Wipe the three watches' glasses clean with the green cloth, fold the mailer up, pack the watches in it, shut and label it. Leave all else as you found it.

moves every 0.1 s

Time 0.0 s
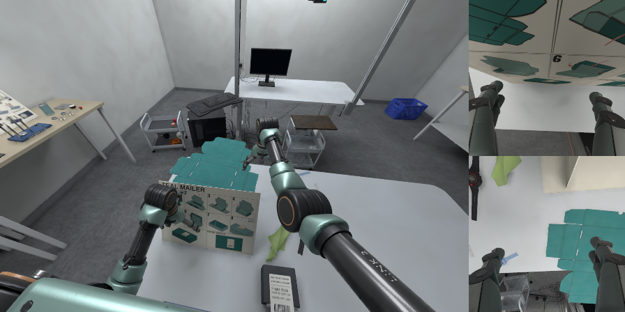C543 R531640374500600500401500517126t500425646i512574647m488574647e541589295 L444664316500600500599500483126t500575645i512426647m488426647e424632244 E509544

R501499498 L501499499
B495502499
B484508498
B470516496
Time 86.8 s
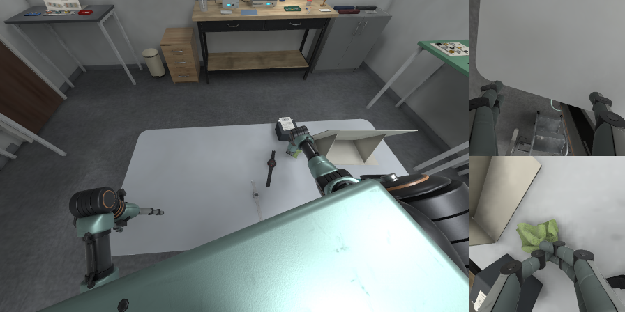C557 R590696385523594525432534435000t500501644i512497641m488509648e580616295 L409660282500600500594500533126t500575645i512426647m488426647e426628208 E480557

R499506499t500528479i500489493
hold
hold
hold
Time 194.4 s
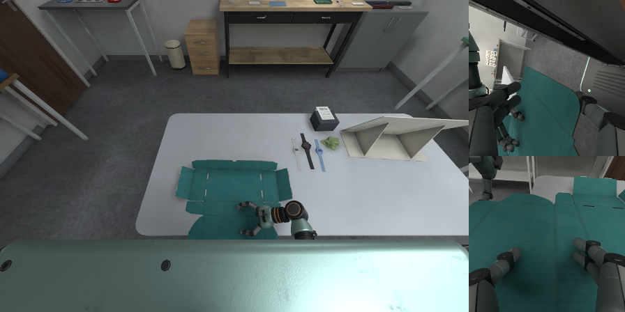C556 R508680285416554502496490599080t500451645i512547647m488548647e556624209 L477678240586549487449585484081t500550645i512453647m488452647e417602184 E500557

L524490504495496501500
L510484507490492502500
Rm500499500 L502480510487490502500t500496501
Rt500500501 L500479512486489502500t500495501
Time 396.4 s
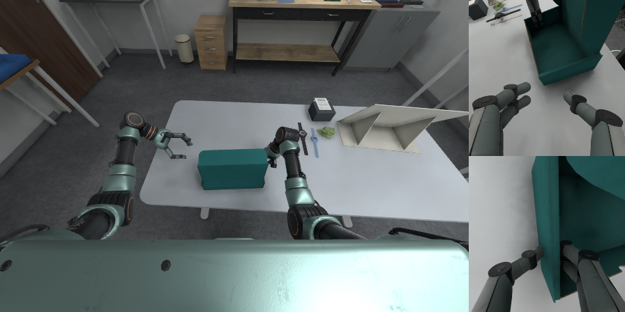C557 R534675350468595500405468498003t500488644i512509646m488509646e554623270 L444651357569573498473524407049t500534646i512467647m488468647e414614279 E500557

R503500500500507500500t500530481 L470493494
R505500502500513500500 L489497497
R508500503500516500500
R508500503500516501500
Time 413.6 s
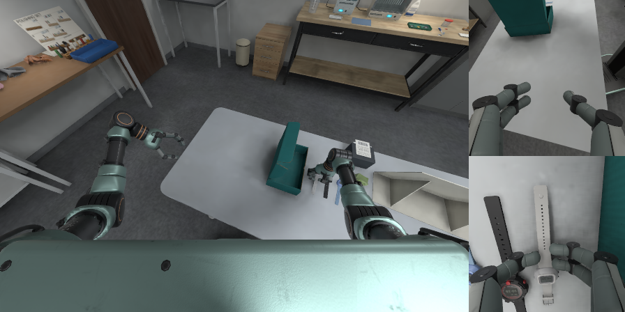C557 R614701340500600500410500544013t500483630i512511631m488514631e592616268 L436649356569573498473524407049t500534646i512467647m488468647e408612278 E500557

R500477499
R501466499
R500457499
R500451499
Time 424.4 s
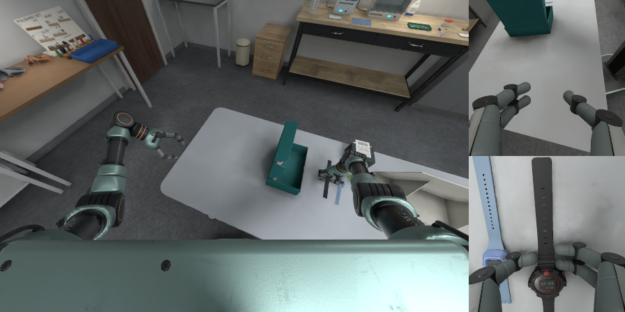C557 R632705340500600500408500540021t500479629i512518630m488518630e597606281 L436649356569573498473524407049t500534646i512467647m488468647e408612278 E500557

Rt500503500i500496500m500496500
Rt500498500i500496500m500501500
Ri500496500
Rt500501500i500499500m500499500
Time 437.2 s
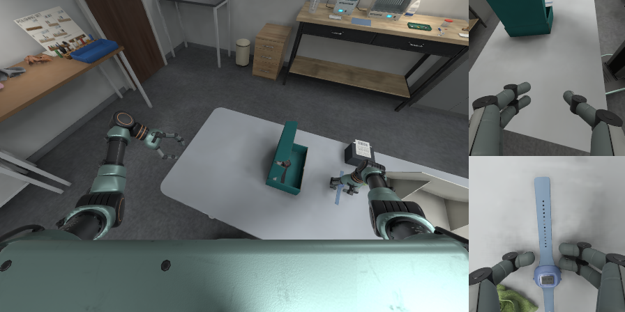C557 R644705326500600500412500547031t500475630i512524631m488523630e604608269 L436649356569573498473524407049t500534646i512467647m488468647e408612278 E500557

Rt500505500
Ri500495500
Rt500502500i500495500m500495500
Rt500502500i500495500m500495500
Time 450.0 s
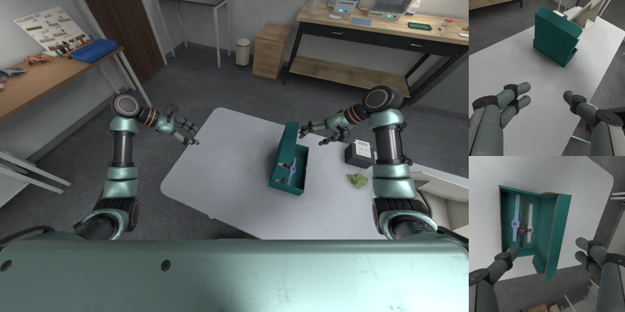C557 R578623351456589514412455511087t500447645i512552647m488552647e606606270 L461620352571569510525488404049t500534646i512467647m488468647e416617276 E500557

R460492512498490517500
R455497512498490517500
R450501512498490517500
R450503511498490516500
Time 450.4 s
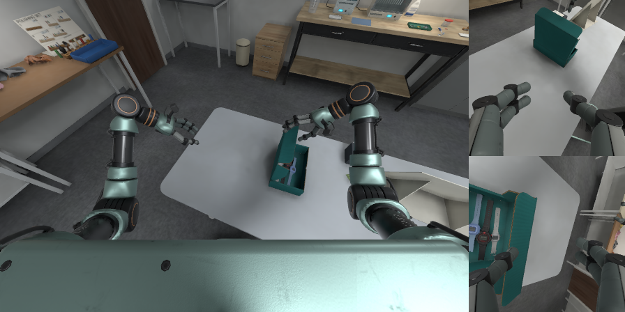C557 R559622356435576504424435501087t500447645i512552647m488552647e594608280 L461620352571569510525488404049t500534646i512467647m488468647e416617276 E500557

R450504511498490517500
R451504510498490517500
R450505510498490517500
R460503508499493513500
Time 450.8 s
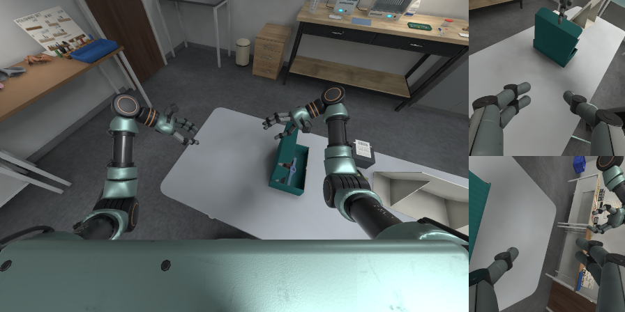C557 R541624360421560492440420494087t500447645i512552647m488552647e579608288 L461620352571569510525488404049t500534646i512467647m488468647e416617276 E500557

R480501504499497506500
L500499498
hold
hold
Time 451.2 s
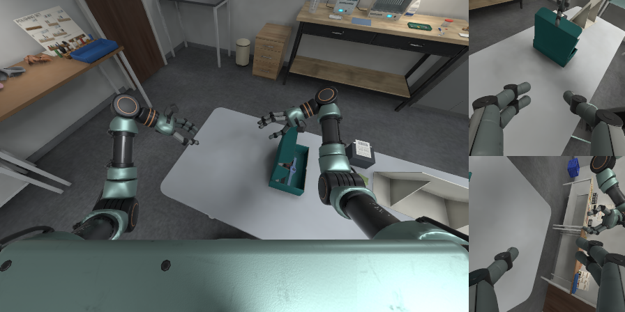C557 R536624362418556489445417493087t500447645i512552647m488552647e576608290 L461620352571569510525488404049t500534646i512467647m488468647e416617275 E500557

hold
R500499499
B500503499
B501508498
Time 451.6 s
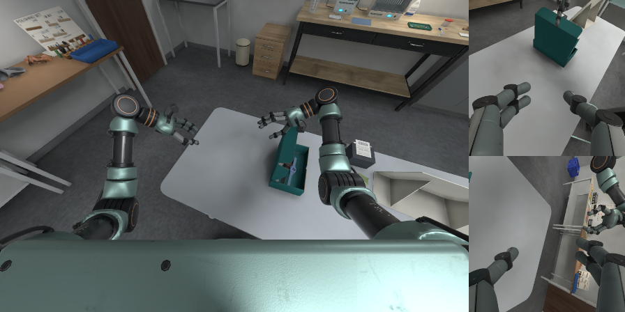C557 R536624362418556489445417493087t500447645i512552647m488552647e576608290 L461620352571569510525488404049t500534646i512467647m488468647e416617275 E500557

B503515496
B504521494
B505527491
B505532490
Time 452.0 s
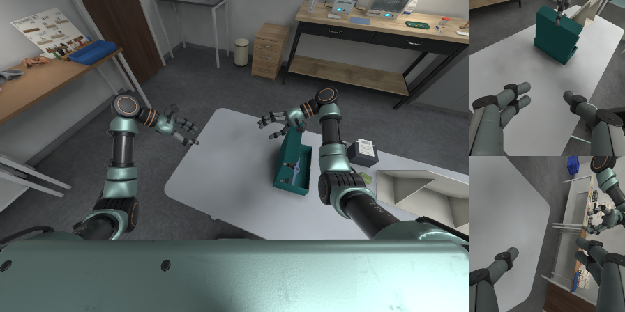C557 R536624362418556489445417493087t500447645i512552647m488552647e577608290 L461620352571569510525488404049t500534646i512467647m488468647e417617275 E500557

B506538489
B507544487
B509549485
B509553483
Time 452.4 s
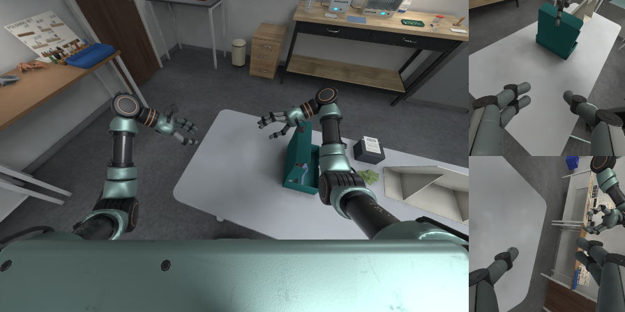C557 R536624362418556489445417493087t500447645i512552647m488552647e575608290 L461620352571570510525488404049t500534646i512467647m488468647e415617276 E500557

B510557483
B511562481
B512565480
B512569479
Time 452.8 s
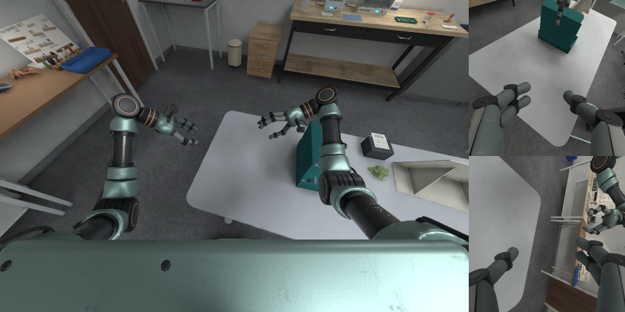C557 R536624362418556489445417493087t500447645i512552647m488552647e579608290 L461620352571569510525488404049t500534646i512467647m488468647e419617274 E500557

B513572478
B513574478
B514576477
B514577476
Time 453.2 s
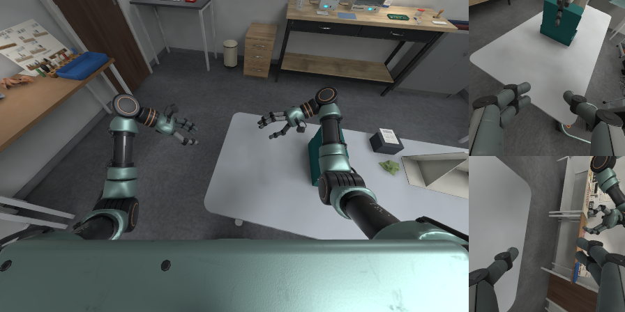C557 R536624362418556489445417493087t500447645i512552647m488552647e579608290 L461620352571569510525488404049t500534646i512467647m488468647e420617274 E500557

B514578476
B514576477
B514578476
B514575477
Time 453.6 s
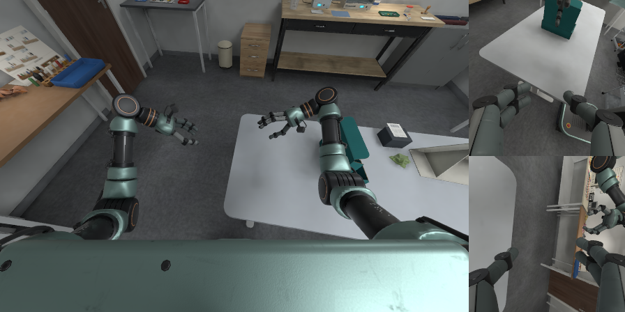C557 R536624362418556489445417493087t500447645i512552647m488552647e576608290 L461620352571569510525488404049t500534646i512467647m488468647e416617276 E500557

B513574478
B514575477
B513573478
B512570479
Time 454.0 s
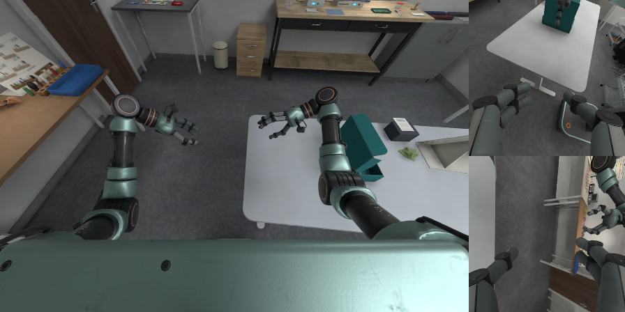C557 R536624362418556489445417493087t500447645i512552647m488552647e579608290 L461620352571569510525488404049t500534646i512467647m488468647e419617274 E500557

B511565480
B511563480
B510557482
B510554484
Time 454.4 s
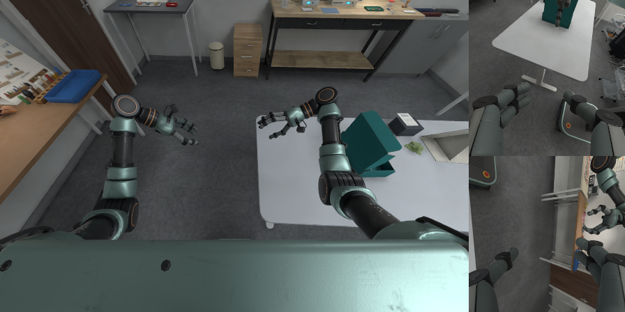C557 R536624362418556489444417493087t500447645i512552647m488552647e579608290 L461620352571569510525488404049t500534646i512467647m488468647e419617275 E500557

B509548486
B508544487
B506539488
B505533490
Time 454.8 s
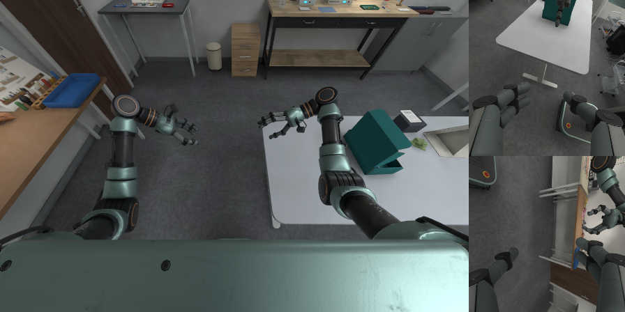C557 R536624361418556489444417493087t500447645i512552647m488552647e578608290 L461620352572569510525488404049t500534646i512467647m488468647e418617275 E500557

B504527491
B504521493
B503515495
B502509498
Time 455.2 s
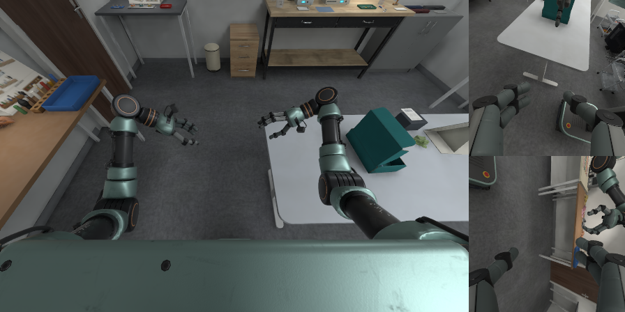C557 R536624362418556489444417493087t500447645i512552647m488552647e577608290 L461620352572569510525488404049t500534646i512467647m488468647e417617275 E500557

B501504498
B506505491
B515509478
B526516463
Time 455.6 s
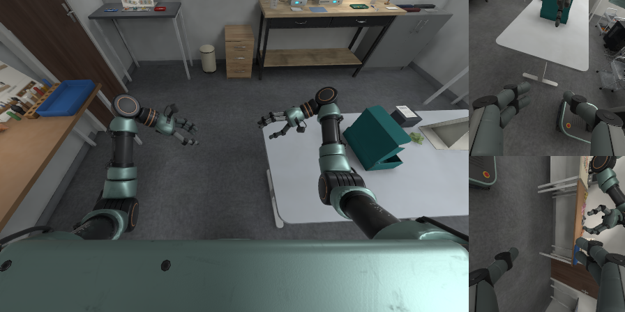C556 R536624362418556490445417493087t500447645i512552647m488552647e575608292 L461619352571569510525488404049t500534646i512467647m488468647e415617277 E500557

B535521451
B544526440
B549528432
B554530424
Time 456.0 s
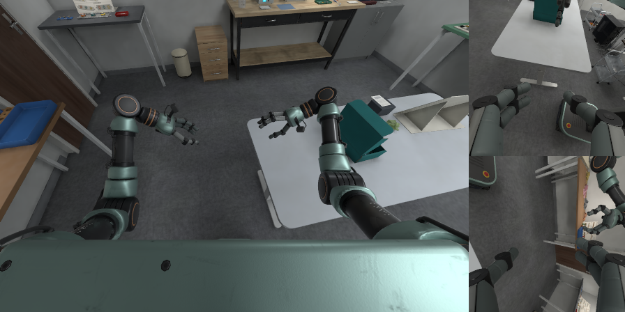C557 R536624362418556489444417493087t500447645i512552647m488552647e576607290 L461620352572569510525488404049t500534646i512467647m488468647e417617271 E500557

B557531420
B556531421
B556531422
B551529428
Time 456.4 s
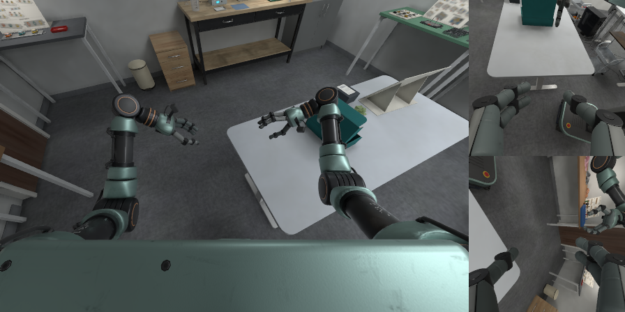C557 R536624362418556489444417493087t500447645i512552647m488552647e576607289 L461620352571569510525488404049t500534646i512467647m488468647e417617271 E500557

B546526437
B538522446
B529517458
B519511472
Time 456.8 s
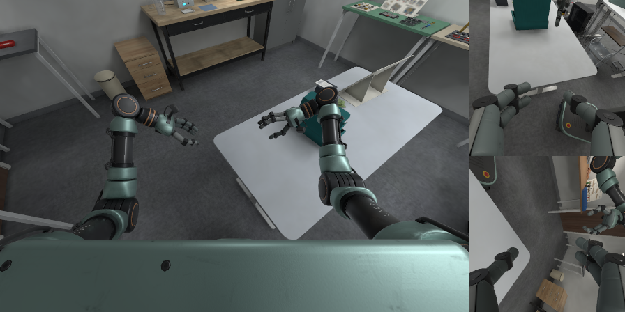C557 R536624361418556489444417494087t500447645i512552647m488552647e577608288 L461620351571569509525487404049t500534646i512467647m488468647e417617272 E500557

B510506486
L501498497500500500500 B502504494
B500507493
L500498498 B502513485
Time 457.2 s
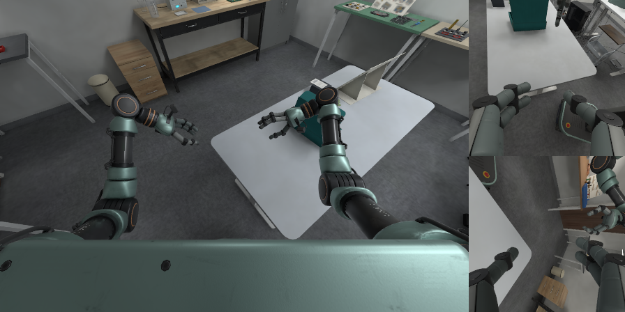C557 R536624361418556489445417493087t500447645i512552647m488552647e576608290 L461619352571569510525488404049t500534646i512467647m488468647e415617275 E500557

B504520478
B506526471
B508532464
B509538456
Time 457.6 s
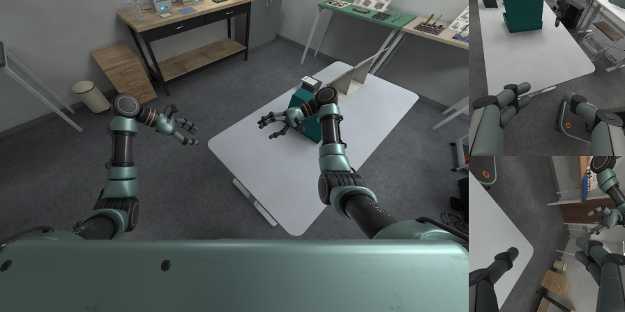C557 R536624362418556489445417493087t500447645i512552647m488552647e577607291 L461620352571569509525487404049t500534646i512467647m488468647e417616274 E500557

B510544450
B511548445
B513552440
B515557433
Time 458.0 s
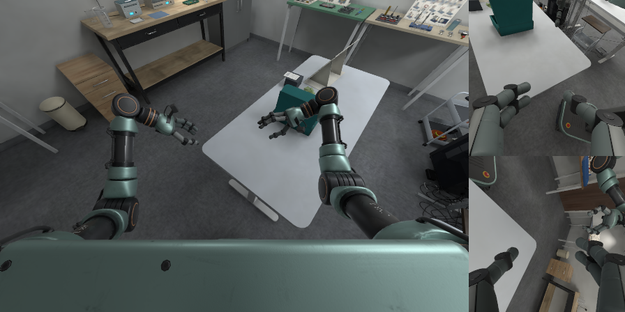C556 R536624362418556489445417493087t500447645i512552647m488552647e577608292 L461620352571569510525488404049t500534646i512467647m488468647e417617274 E500557

B517561428
B517564426
B518567422
B519570418
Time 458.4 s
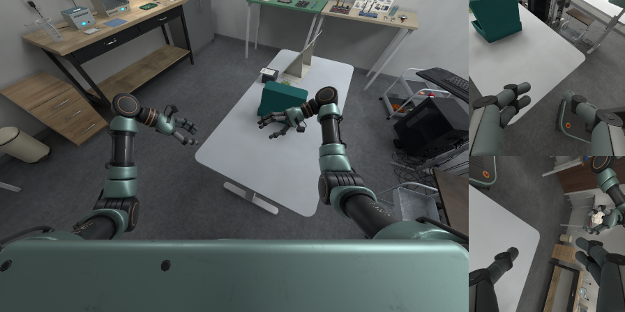C557 R536624362418556489445417493087t500447645i512552647m488552647e578607292 L461620352571569509525487404049t500534646i512467647m488468647e418617273 E500557

B520573415
B520574414
B520574413
B521576411
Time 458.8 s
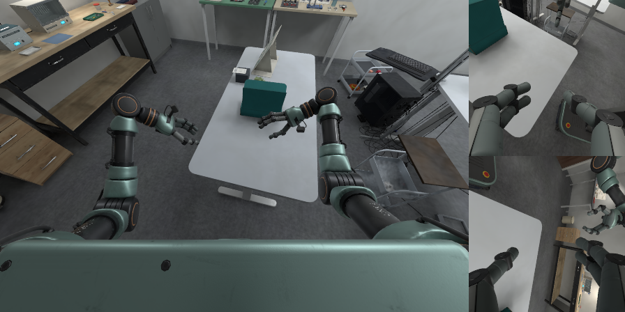C557 R536624362418556489445417493087t500447645i512552647m488552647e578608292 L461620352571569509525487404049t500534646i512467647m488468647e419617273 E500557

B521575412
B521575412
B521574413
B520572416
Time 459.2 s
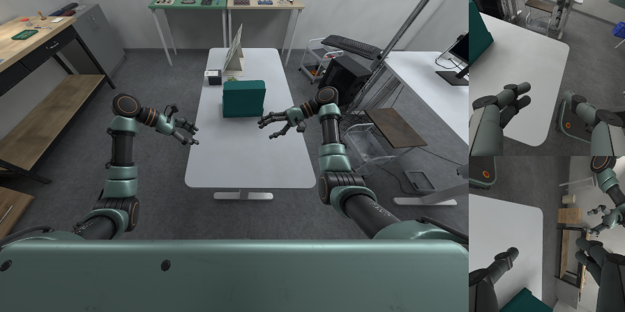C557 R536624362418556489445417493087t500447645i512552647m488552647e576608290 L461620352571569509525487404049t500534646i512467647m488468647e417617276 E500557

B520571417
B519570418
B518567422
B516562428
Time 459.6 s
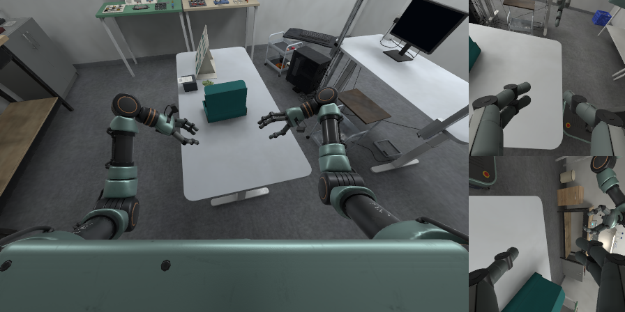C557 R536624362418556489444417493087t500447645i512552647m488552647e578608291 L461620352572569509525487404049t500534646i512467647m488468647e419617273 E500557

B515558432
B514555436
B512550442
B511546447
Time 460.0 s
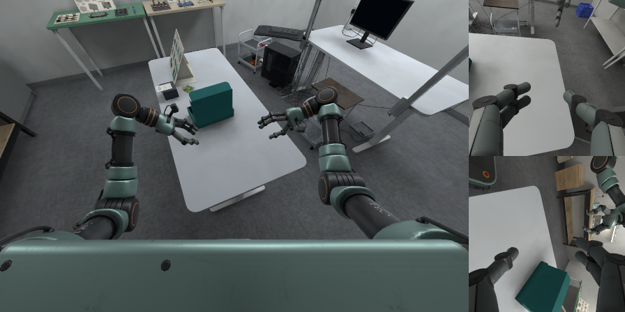C557 R536624362418556489444417493087t500447645i512552647m488552647e576608290 L461620352571569509525487404049t500534646i512467647m488468647e417617276 E500557

B509540453
B508536459
B507529466
B506523473
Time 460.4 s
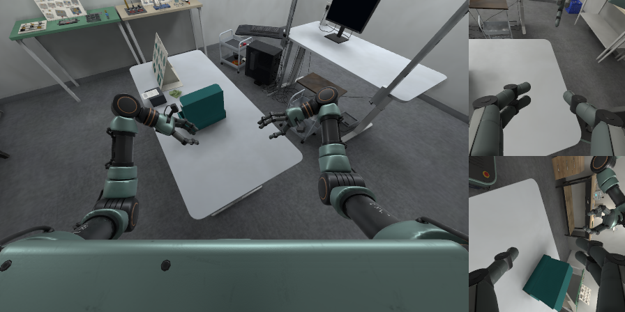C557 R536624362418556489444417493087t500447645i512552647m488552647e577608290 L461620352572569509525487404049t500534646i512467647m488468647e417617276 E500557

B504517480
B502511487
B500505493
B497505492
